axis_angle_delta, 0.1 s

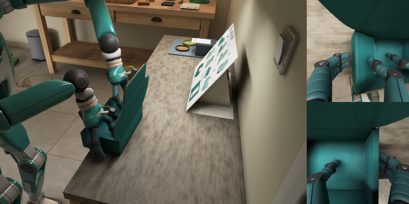R 561 -38 821, 32 -2 -95, 0 -100 1, 97, tips 0 -54 147, 12 60 147, -12 59 147. L 564 143 857, 31 -23 -92, -13 -97 20, 43, tips 0 33 147, 12 -27 147, -12 -27 147. Base. Camera 838 -562 1383, -18 80 -57, 97 24 2

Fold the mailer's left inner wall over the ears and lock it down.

right position: -0.3 -0.7 -2.1; rotation: -0.95 0.30 -0.03 4.6; gripper: 8.3; thumb: 0.0 0.5 0.2; index: 0.0 0.0 -0.1; middle: 0.0 0.1 0.0
left position: 0.7 0.2 -2.2; rotation: 0.92 -0.17 0.34 8.7; gripper: 3.4; thumb: 0.0 -0.8 -0.2; index: 0.0 0.4 -0.1; middle: 0.0 0.4 -0.1
base: 0.0 0.0 0.0
